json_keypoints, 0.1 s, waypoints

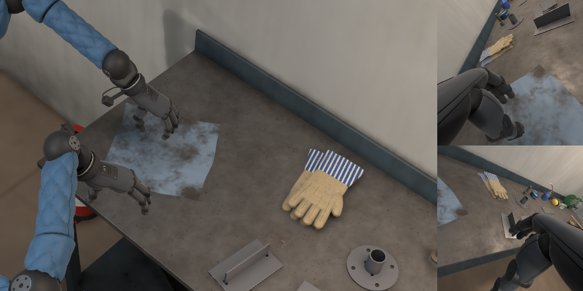R 505 -14 1114, 0 0 -100, 100 0 0, 96, tips 17 -13 122, 29 106 124, 6 107 125, -18 107 121. L 595 294 993, -1 0 -100, -96 27 1, 45, tips 17 -16 124, 26 -78 125, 6 -78 124, -15 -79 121. Camera 545 -974 2427, 11 64 -76, 99 -8 8
{"right": {"points": [505.6, -14.2, 1234.5, 447.5, -14.5, 1114.5, 563.5, -14.5, 1114.4], "thumb": [16.8, -12.7, 121.9], "index": [29.1, 105.9, 123.5], "middle": [5.6, 107.0, 124.6], "ring": [-18.0, 106.8, 121.1]}, "left": {"points": [595.5, 293.5, 1113.4, 563.3, 302.8, 993.6, 626.2, 285.1, 993.1], "thumb": [17.0, -16.2, 123.7], "index": [26.4, -77.8, 124.5], "middle": [5.6, -78.4, 124.3], "ring": [-15.4, -78.9, 121.1]}}

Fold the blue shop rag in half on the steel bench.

{"right": {"points": [505.5, -14.3, 1234.3, 447.4, -14.4, 1114.3, 563.4, -14.4, 1114.2]}, "left": {"points": [617.1, 277.5, 1041.5, 585.5, 288.4, 921.4, 648.7, 266.1, 921.5], "thumb": [17.0, -15.2, 123.6], "index": [26.2, -78.8, 124.4], "middle": [5.6, -78.9, 124.2]}}
